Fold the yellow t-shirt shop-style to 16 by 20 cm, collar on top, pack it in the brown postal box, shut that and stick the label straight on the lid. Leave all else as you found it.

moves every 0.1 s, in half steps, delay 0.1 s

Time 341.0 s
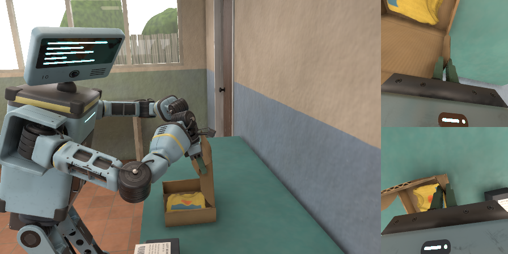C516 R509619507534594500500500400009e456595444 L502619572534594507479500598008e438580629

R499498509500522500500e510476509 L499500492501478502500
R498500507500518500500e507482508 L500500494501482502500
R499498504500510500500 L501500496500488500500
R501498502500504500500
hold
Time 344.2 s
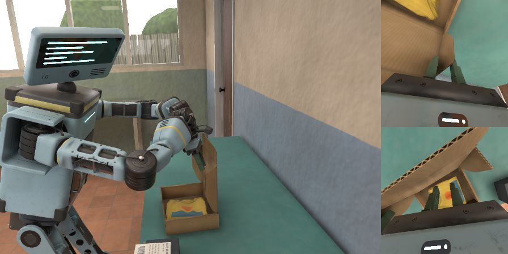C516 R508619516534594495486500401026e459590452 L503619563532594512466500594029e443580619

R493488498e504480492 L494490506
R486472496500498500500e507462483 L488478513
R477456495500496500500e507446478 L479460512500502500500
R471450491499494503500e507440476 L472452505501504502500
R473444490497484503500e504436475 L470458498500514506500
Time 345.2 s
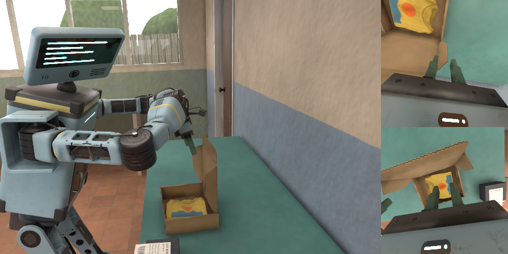C516 R499599513530596500516495401026e460568443 L491609562523597505493497600029e441574624

R491470493494468506500e496468489 L477510489503528514500
R491470493494468506500 L477508489503528514500e502492499
R494478496494468506500 L477512489500530513500e501484502
R499478498495468504500 L477510489500530511500e499488503
R505484502494468502500 L476516487501532510500
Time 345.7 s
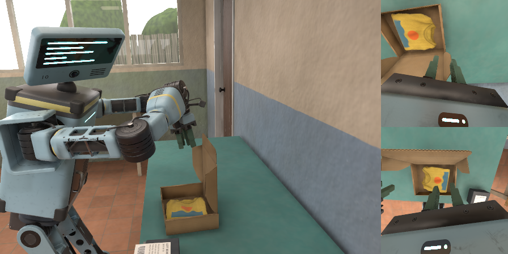C516 R498592512524597503543492410026e460562441 L486611559513599501519496598029e441572624

R511492507494468502500 L476524485503532508500
R514492510494468500500 L477528483501532504500
R515494507494470500503 L477528483501532504497
R513494508494470500500 L476528485501532504500
R513496508494468500500 L475530483501532502500
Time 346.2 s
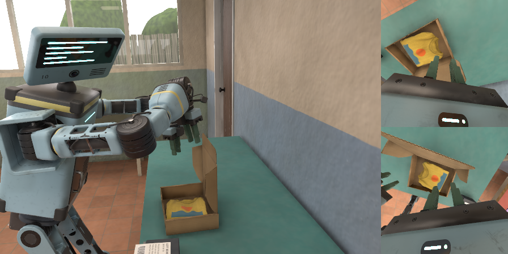C516 R501590513522598504568488427029e460560443 L479618555508600500548496588026e441575624

R513496508494468500500 L475530483501530502500
R515496507494468500500 L477528483501530504500
R516494509494468500500 L477528483501532504500
R514494510494468500500 L477530483501532504500
R513494508494468500500 L475530483501532502500
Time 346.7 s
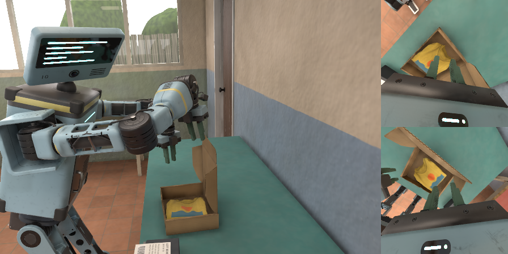C516 R505589516520598504588484455029e461559448 L472627550505600499574497567026e441580622

R513494508494468500500 L475528483501532502500
R513494508494468500500 L477528483501532504500
R513496508494468500500e501486515 L478530485501532504500
R515496507494468500500 L476530485501532502500
R513494508493468498500 L475530483501532502497
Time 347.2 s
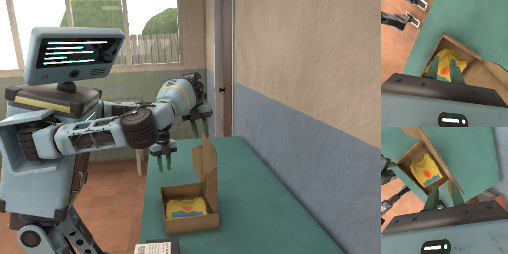C516 R509587518518598504597483482029e461557452 L466634546502600499590498544026e442583620

R513494508493468498500 L477532483501532504500
R515496507494468500500 L478536485501530504500
R517498507494472500500 L483548489501522502500
R517502507496476499500 L489556493501514502500
R519512506498484501500 L495550498
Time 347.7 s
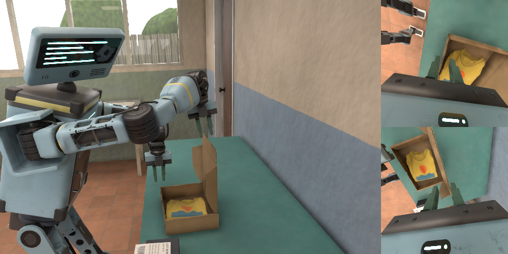C516 R513586520517598503598483512029e461555457 L460645542500600500598500519023e442588617

R520516503498492501500 L499536498
R513512502 L502520499
hold
hold
hold
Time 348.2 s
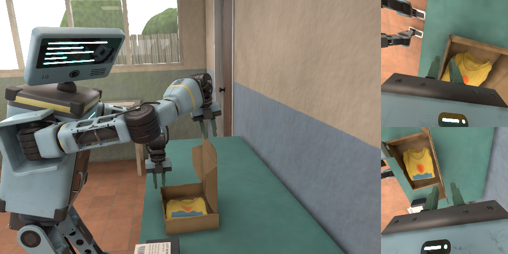C516 R516589521517599503597483518029e462556460 L460652542499600500598500518023e441592616

L499506498
L501512496
L501520491
L500524489
L500530487499502498500
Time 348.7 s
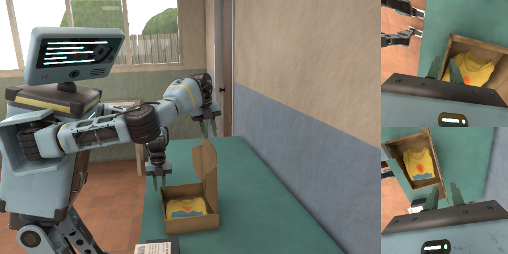C516 R516589521517599503597483518029e462556460 L460655540499600500598501518023e441593615

L502534487
L500536489
L502536493
L501536496
L501536496
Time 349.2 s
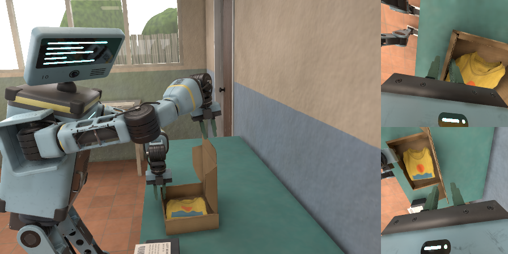C516 R516589521517599503597483518029e462556460 L460665537500600500599500517023e440598612

L502534493
L502530489
L505520479
L508508468
L506502462
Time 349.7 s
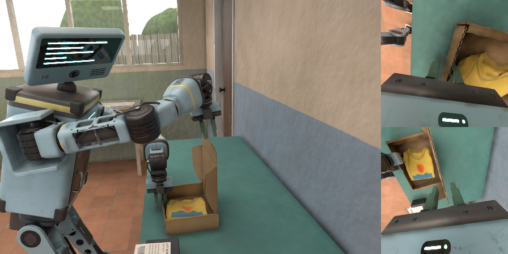C516 R516589521517599503597483518029e462556460 L461672533500600500599500517023e440603606

L506500462
L506500464
L509500465
L508500463
L508500463
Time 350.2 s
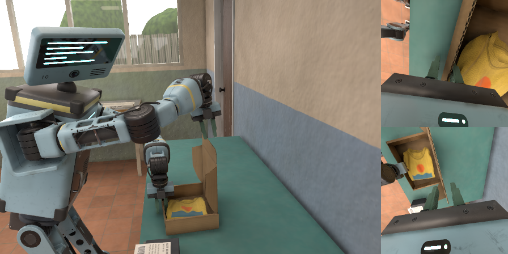C516 R516589521517599503597483518029e462556460 L463672523500600500599500517023e441603597

L508500463
L509498465
L509498465
L510500463
L510500463
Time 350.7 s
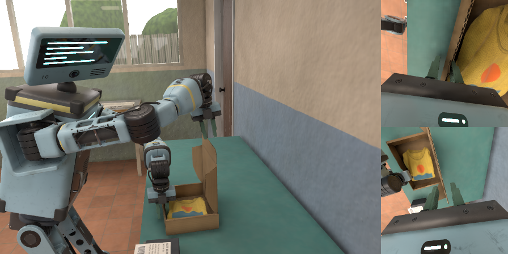C516 R516589521517599503597483518029e462556460 L465672512500600500599500517023e442603585

L508500463
L508500463
L506500464
L505496465
L501490468
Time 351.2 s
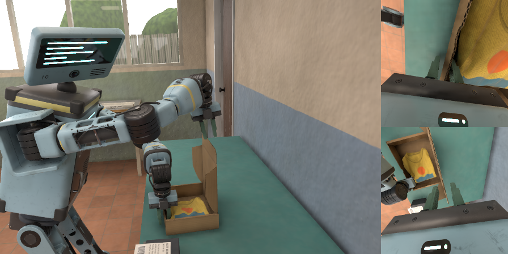C516 R516589521517599503597483518029e462556460 L467672502500600500599500517023e441602573

L500478481
L497468492
L499464498
L500462500
L498462501
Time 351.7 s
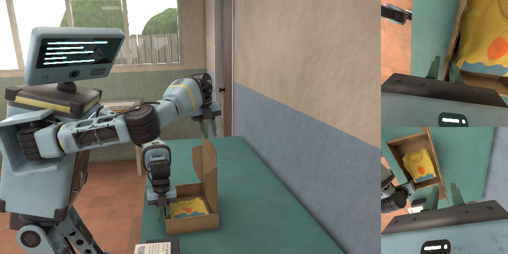C516 R516589521517599503597483518029e462556460 L467665499500600500599500517023e442599572

L498464501
L500466500
L500470500
L500476500
L500484500
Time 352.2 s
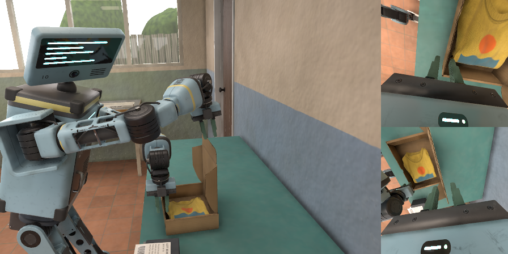C516 R516589521517599503597483518029e462556460 L467655499500600500599500517023e444595573

L500492500
hold
hold
L504498511500500500506
L509496526500500500517
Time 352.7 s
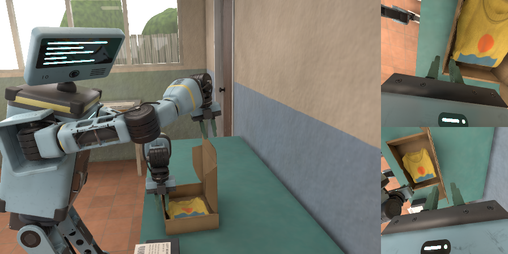C516 R516589521517599503597483518029e462556460 L467654500500600500599500517023e444594573

L516492541
L522490552500498500514
L526488561
L528490567501500502511
L528494569
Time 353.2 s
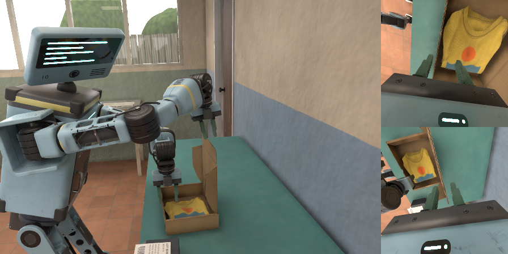C516 R516589521517599503597483518029e462556460 L473651513500600500598500518061e446592584

L531498570502500499508
L531504570
L530510568500500500508
L530512568
L529514566500500500503
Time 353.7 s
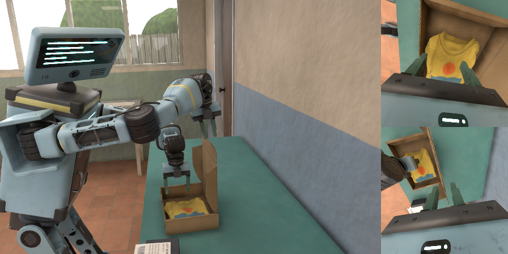C516 R516589521517599503597483518029e462556460 L482653534500600500598500518081e445591602

L525526553
L516538535
L508540516
L504532505
L500516500
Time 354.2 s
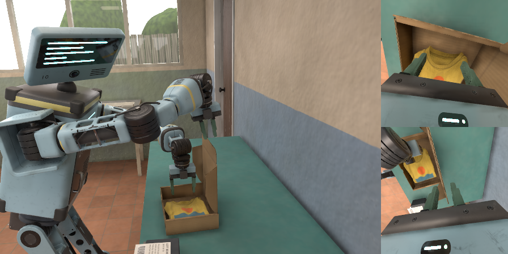C516 R516589521517599503597483518029e462556460 L486661543500600500598500518084e443594606

hold
hold
L500502500
L500506500
L501510497
L501510497
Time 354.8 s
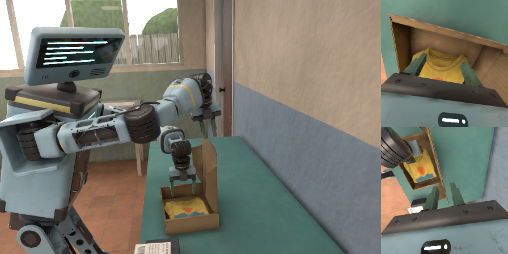C516 R516589521517599503597483518029e462556460 L486663543500600500598500518084e443595605

L500510500
L500512500
L502512499
L502512499
L502512499
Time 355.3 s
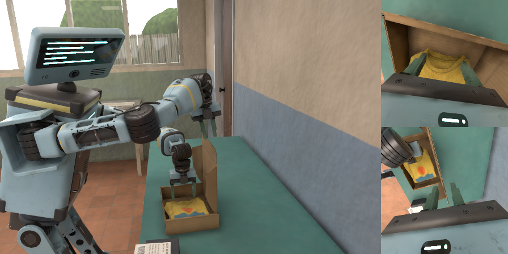C516 R516589521517599503597483518029e462556460 L486666542500600500598500518084e443597605

L499510498498500501500
L499510498
L500512500
L500512500
L500512500
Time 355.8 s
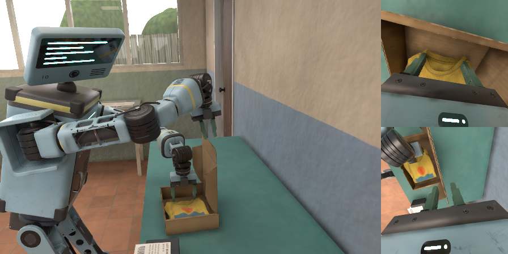C516 R516589521517599503597483518029e462556460 L486669542500600500598500518084e442598604

L500510500
L500510500
L500510500
L500508500
L500508500
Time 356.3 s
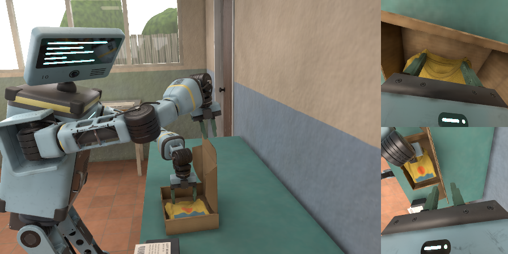C516 R516589521517599503597483518029e462556460 L486672542500600500598500518084e442599603

L500500500
hold
hold
hold
hold
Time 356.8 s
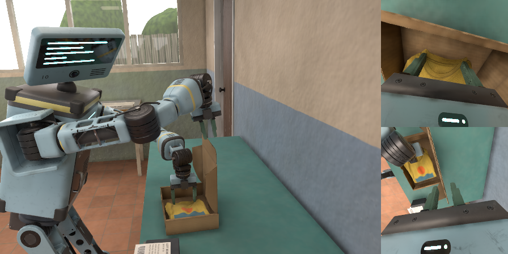C516 R516589521517599503597483518029e462556460 L486672542500600500598500518084e442599603

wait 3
L498502501
L498504501
hold
L501502502
L500502506503500501497
L500504511
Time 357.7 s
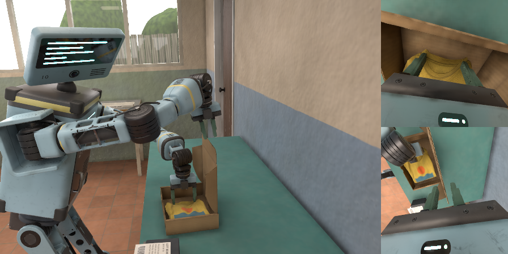C516 R516589521517599503597483518029e462556460 L486672543500600500598500518083e442599604

L500502513
L500502513
L500502513500500500497
L500502513
L500502513
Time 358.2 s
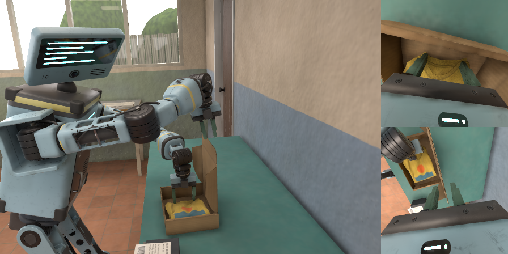C516 R516589521517599503597483518029e462556460 L486672545500600500598500518078e442599605

L500502511
L500502511500500500497
L500502511
L500502511
L500504506
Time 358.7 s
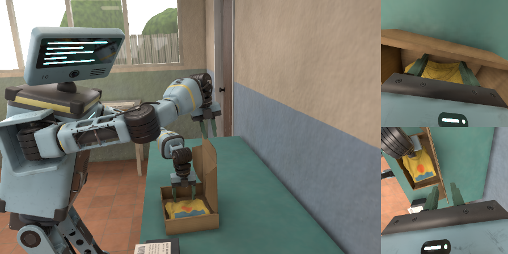C516 R516589521517599503597483518029e462556460 L486673548500600500598500518075e441599608

hold
hold
L500492500
L500480500
L500466500
L498458501498500501497
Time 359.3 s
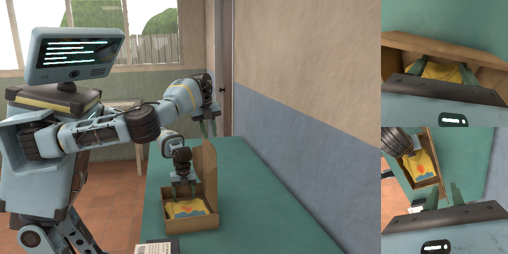C516 R516589521517599503597483518029e462556460 L486671549500600501598500518075e441599609

L496450501
L494446502501500502495
L492444501
L490444501500500500495
L488448502
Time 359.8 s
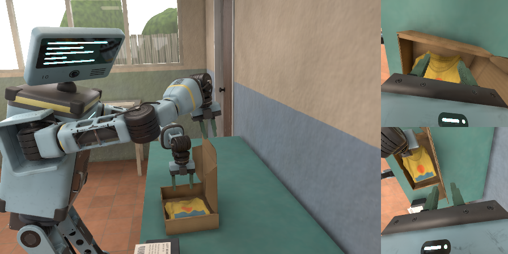C516 R516589521517599503597483518029e462556460 L485657549500600500598500518067e442592613

L490456501
L492466501
L494476500
L496486501
L500496500500500500497
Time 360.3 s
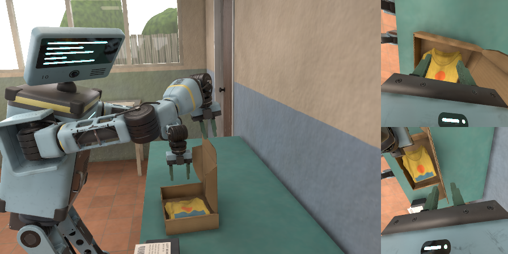C516 R516589521517599503597483518029e462556460 L482646550500600500598500518062e442587616

hold
hold
hold
hold
R500504500 L497502503496500499495
R502510499500500500495 L494504506491500499483
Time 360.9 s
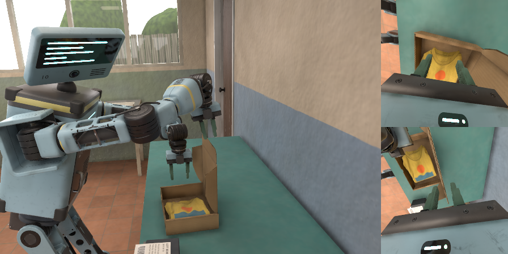C516 R516589521517599503597483518029e462556460 L482645550500600499598500518054e442587616

R503518501 L490508508484500497500
R503522501500500500496 L489508510480500497484
R503524501 L485510512475500496500
R503526501 L483510512473500495482
R503530501 L483516512473500497500
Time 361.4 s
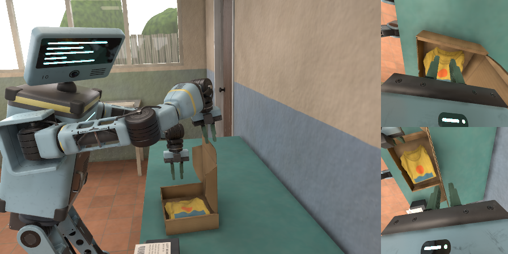C516 R517594521517599503597483518021e462558460 L479648552503598481598500518019e437591626

R502528499501500497495 L485520512478500497495
R502526499 L490524508484500497500
R500524500500500500500 L492526503491500499495
R500518500 L496524499
R500514500 L498518501
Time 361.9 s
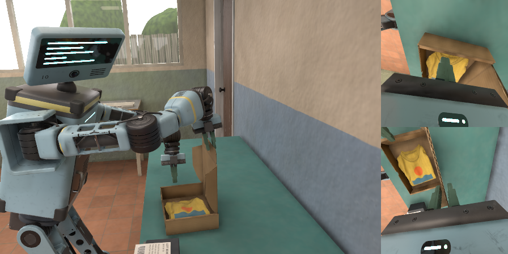C516 R517601521517598503597482518016e462563459 L476654554505594467598501518000e428597635

hold
L500502500
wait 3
L500502500
L500506500
L500508500
